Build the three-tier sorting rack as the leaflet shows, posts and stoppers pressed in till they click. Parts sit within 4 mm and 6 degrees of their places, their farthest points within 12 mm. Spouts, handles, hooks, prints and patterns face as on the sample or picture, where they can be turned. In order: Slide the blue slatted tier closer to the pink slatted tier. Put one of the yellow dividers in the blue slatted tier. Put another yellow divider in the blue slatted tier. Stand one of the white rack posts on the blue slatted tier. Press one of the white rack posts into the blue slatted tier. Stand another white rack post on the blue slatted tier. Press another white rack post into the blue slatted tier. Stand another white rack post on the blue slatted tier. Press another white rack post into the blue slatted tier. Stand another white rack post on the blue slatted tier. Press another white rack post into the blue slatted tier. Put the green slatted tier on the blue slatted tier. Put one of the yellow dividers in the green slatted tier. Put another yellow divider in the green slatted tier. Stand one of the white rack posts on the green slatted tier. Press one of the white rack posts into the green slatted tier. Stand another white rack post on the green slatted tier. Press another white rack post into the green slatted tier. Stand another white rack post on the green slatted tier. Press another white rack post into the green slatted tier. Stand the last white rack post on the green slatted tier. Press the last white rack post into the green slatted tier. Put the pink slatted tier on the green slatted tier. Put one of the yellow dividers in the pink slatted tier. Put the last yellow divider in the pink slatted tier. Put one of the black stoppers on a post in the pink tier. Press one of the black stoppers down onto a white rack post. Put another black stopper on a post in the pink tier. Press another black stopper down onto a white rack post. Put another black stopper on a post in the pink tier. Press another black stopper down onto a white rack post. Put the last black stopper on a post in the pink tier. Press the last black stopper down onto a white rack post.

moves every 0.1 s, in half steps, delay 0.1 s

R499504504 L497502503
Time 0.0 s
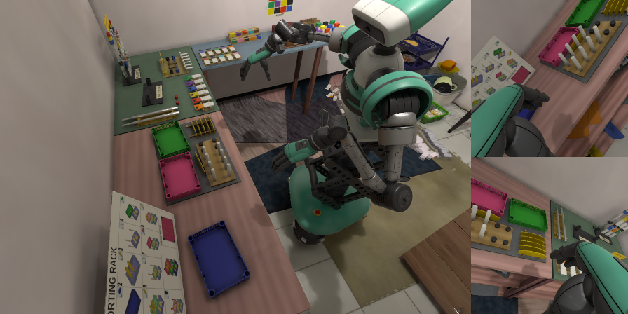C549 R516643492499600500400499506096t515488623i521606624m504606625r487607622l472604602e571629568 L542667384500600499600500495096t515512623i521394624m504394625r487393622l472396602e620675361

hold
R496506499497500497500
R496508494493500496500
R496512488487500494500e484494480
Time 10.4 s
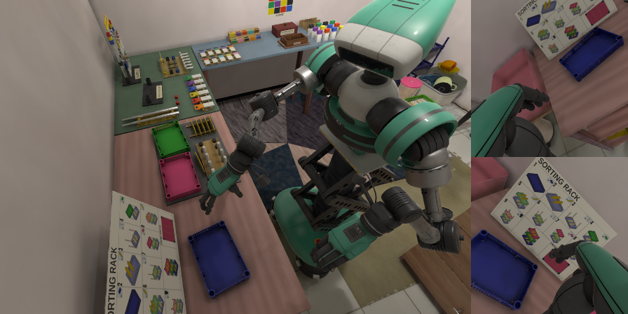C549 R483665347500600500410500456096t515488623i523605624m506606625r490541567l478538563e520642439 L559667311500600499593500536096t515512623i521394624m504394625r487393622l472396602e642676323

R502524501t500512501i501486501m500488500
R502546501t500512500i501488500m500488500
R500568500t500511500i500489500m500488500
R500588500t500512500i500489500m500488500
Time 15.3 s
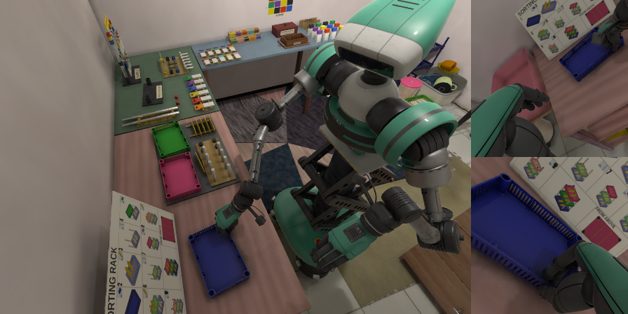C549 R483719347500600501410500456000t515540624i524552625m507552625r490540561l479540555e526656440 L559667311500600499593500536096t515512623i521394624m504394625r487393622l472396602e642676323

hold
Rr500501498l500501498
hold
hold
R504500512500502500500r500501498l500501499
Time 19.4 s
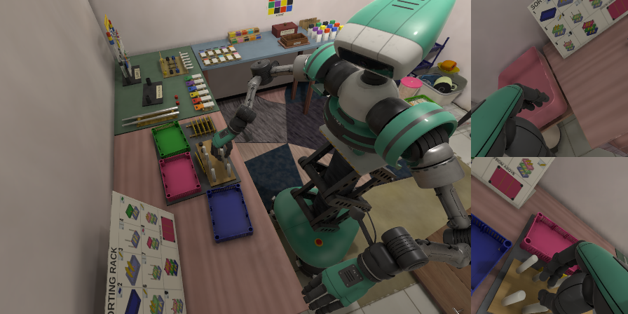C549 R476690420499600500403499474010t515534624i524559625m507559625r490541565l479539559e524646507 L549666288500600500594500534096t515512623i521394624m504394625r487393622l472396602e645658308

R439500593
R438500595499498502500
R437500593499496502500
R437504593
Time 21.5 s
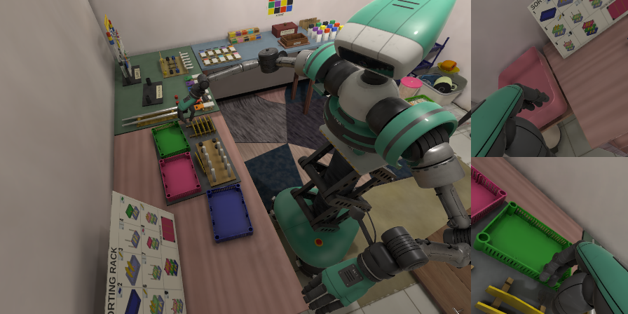C549 R428701492496600499406495465010t515534624i524559625m507559625r490540566l479539559e533639522 L549666288500600500594500534096t515512623i521394624m504394625r487393622l472396602e645658308

R509518503506500481500
R513524504511500474500
R513530506511500472500
R513532504511500474500
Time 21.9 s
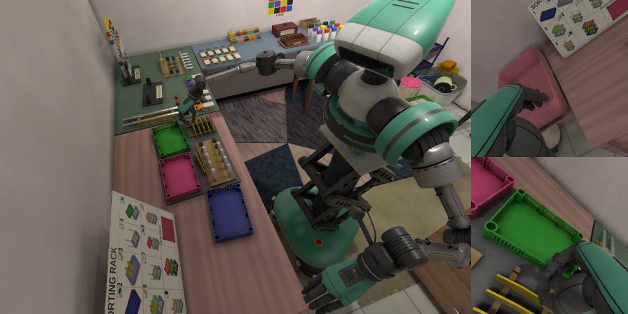C549 R431705493510599504407511465010t515534624i524559625m507559625r490540566l479539559e529640518 L549666288500600500594500534096t515512623i521394624m504394625r487393622l472396602e645658308

R509534503506500483500
R504530501503500492500
R502526501
R500520500
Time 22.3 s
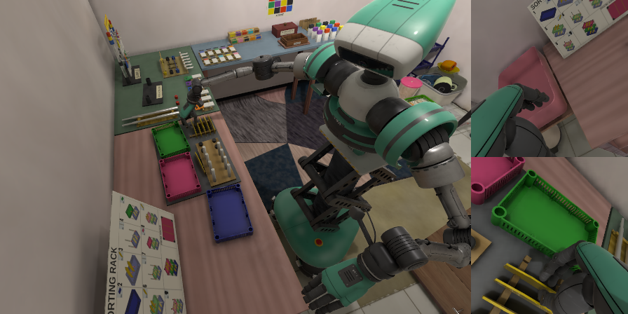C549 R432712494521598507409522466010t515534624i524559625m507559625r490540566l479539559e525642512 L549666288500600500594500534096t515512623i521394624m504394625r487393622l472396602e645658308

R500512500
hold
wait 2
Rt500503501i500495500m500495500
R500502500
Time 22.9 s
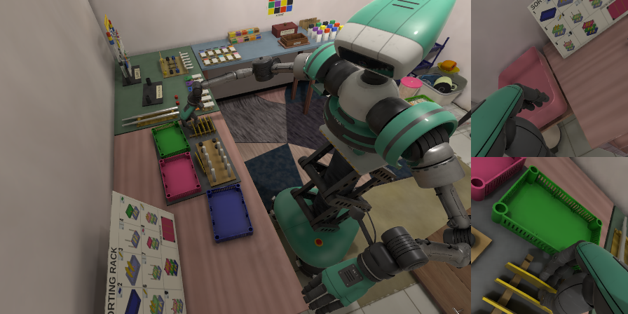C549 R432714494520598508409522466010t515534624i524559626m507559625r490540566l479539559e525643511 L549666288500600500594500534096t515512623i521394624m504394625r487393622l472396602e645658308

Rt500504500i500494500m500495500
Rt500506500i500495500m500495500
Rt500504500i500497500
Rt501505498i499498498m499498498
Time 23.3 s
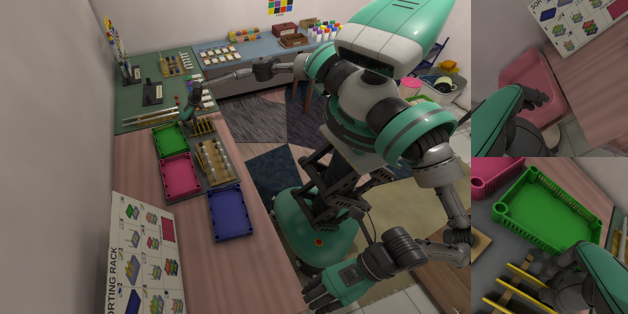C549 R432714494520598508409522466001t515538625i524553626m507553626r490540566l479539559e525643511 L549666288500600500594500534096t515512623i521394624m504394625r487393622l472396602e645658308

R502502501t501509496i498496497m499497497r500500497l500500498
Rt501511496i498495498m499496497l501500497
Rr500500497
Rt501509497i499494498r500500497l501501497
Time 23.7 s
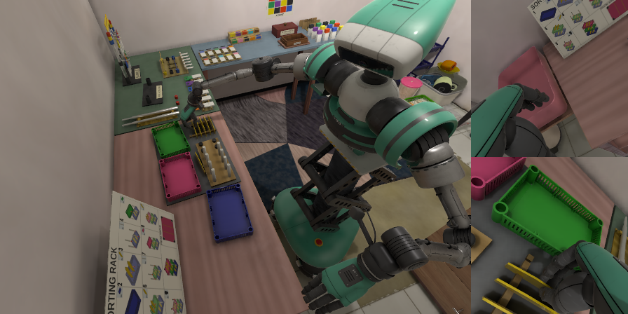C549 R432715494520598508409522466000t515539624i524553626m506554625r490540563l479539557e525643511 L549666288500600500594500534096t515512623i521394624m504394625r487393622l472396602e645658308

Rm500495498
Rr500500497l500500498
Rr500501497l500500498
R502500501
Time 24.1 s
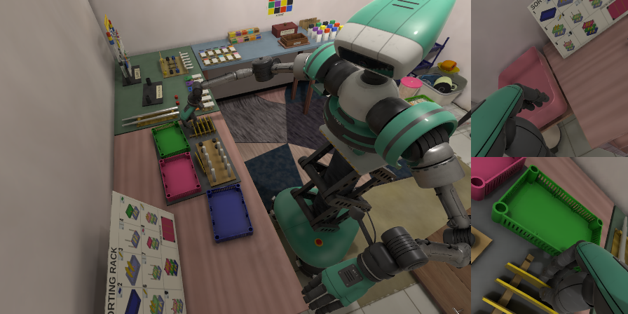C549 R432715494520598507409522466000t515539624i524553625m507553625r490540560l479540554e525643511 L549666288500600500594500534096t515512623i521394624m504394625r487393622l472396602e645658308

Rr500501497l500501498
hold
hold
R502488501r500501499l500501499
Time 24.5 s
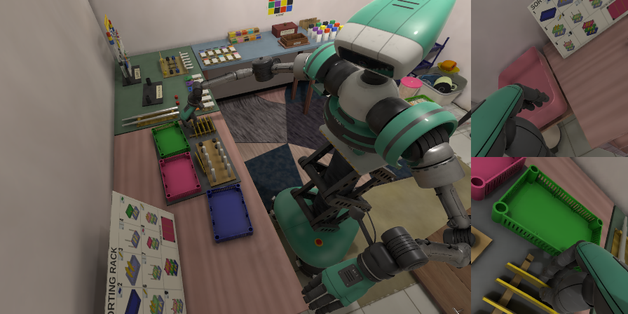C549 R433715494520598507409522466000t515539624i524553625m507553625r490541557l478541552e525643511 L549666288500600500594500534096t515512623i521394624m504394625r487393622l472396602e645658308

R502472501
R501444498
R505424491500496500500r500502499
R517418463499486502500e509464528
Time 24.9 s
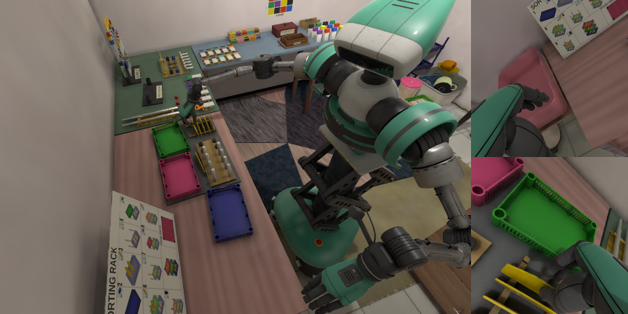C549 R433707493520598508409522466000t515539624i524553625m507553625r490542556l478542551e526641513 L549666288500600500594500534096t515512623i521394624m504394625r487393622l472396602e645658308

R529430434499476504500e512470527
R538442413497470503500
R539448408496468505500
R542452407496466505500
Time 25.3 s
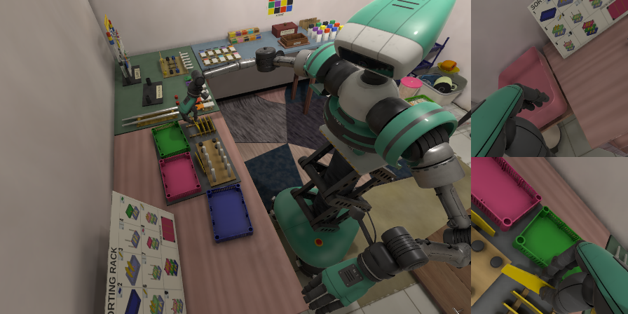C549 R439693480516598510415519451000t515539624i524553625m507553625r490544556l478542551e528636518 L549666288500600500594500534096t515512623i521394624m504394625r487393622l472396602e645658308

R543456405497466503500
R543464403495466503500
R545476399495464503500
R545488399494464504500
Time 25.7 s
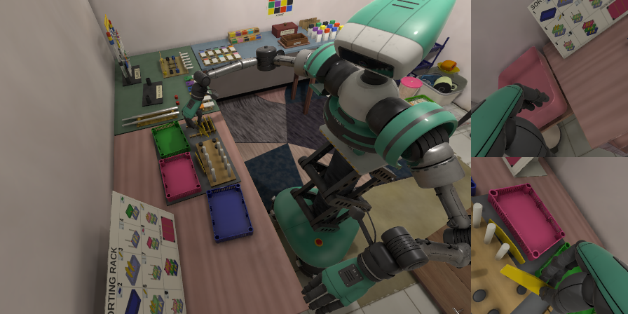C549 R447685460510599511429515431000t515539624i524553625m507553625r490544556l478542551e529635519 L549666288500600500594500534096t515512623i521394624m504394625r487393622l472396602e645658308

R545496397494464504500e486506480
R545500399494462504500
R545498397493462502500
R545500399493464502500
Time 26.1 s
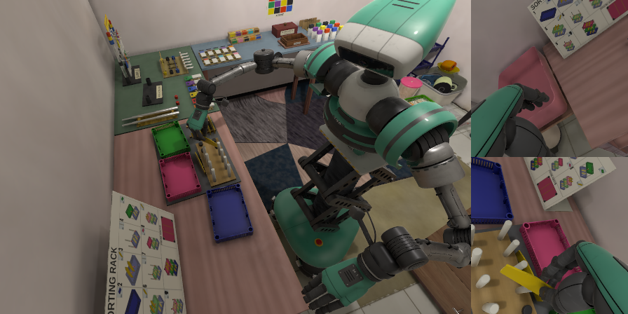C549 R456684439504599509450510414000t515539624i524553625m507553625r490544556l478542551e526636515 L549666288500600500594500534096t515512623i521394624m504394625r487393622l472396602e645658308

R545500397493464502500
R545500399493464502500
R545500399493464502500e475512449
R545500399493464502500e474510445
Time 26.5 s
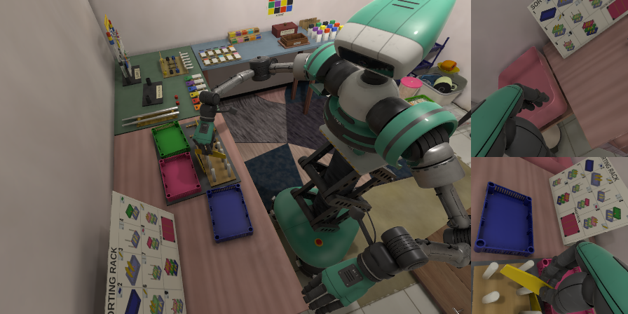C549 R465684418501600505473505404000t515539624i524553625m507553625r490544556l478542551e521640506 L549666288500600500594500534096t515512623i521394624m504394625r487393622l472396602e645658308

R543504398493464502500
R543520403494464500500
R539538408494466500500
R538556413494468500500
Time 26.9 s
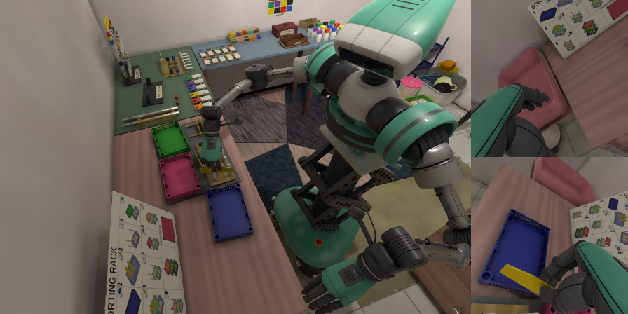C549 R474687397499600501499501400000t515539624i524553625m507553625r490544556l478542551e516643494 L549666288500600500594500534096t515512623i521394624m504394625r487393622l472396602e645658308

R535564421494470500500
R531566432494474500500
R525564445496480501500
R515550467
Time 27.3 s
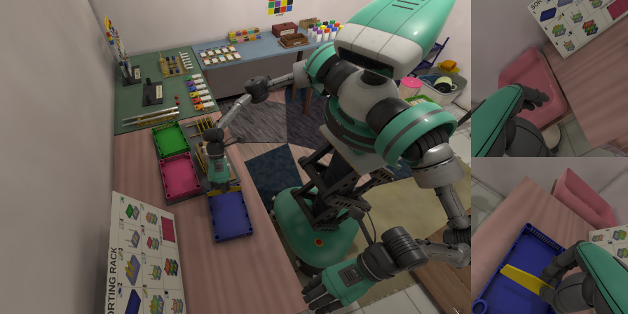C549 R481700382500600497519497402000t515539624i524553625m507553625r490544556l478542551e516650479 L549666288500600500594500534096t515512623i521394624m504394625r487393622l472396602e645658308

R506536487498496499500e504508487
hold
R499504502
hold
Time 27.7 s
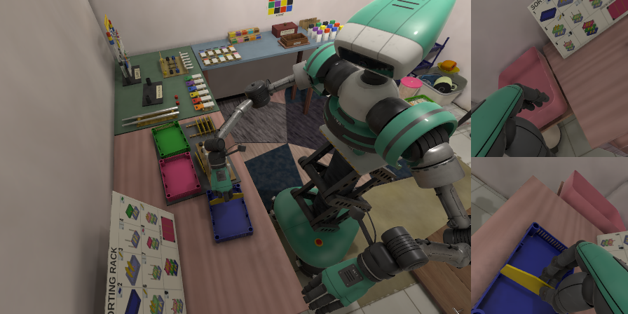C549 R482706379500600496523496403000t515539624i524553625m507553625r490544556l478542551e517653475 L549666288500600500594500534096t515512623i521394624m504394625r487393622l472396602e645658308

hold
R497498497497502501500
R496496494496504501500
R497498495
R499502497
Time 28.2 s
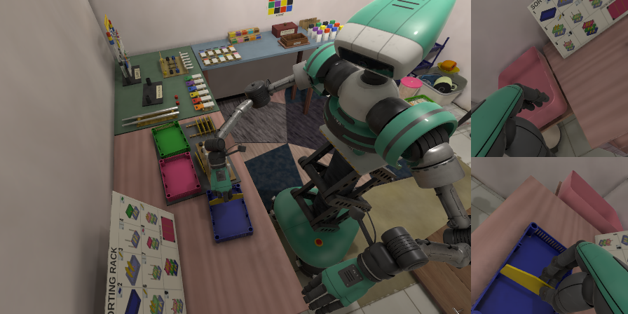C549 R482706378500600494521495402000t515539624i524553625m507553625r490544556l478542551e517653475 L549666288500600500594500534096t515512623i521394624m504394625r487393622l472396602e645658308

R501506498
R501506498
R501504498
R501504498
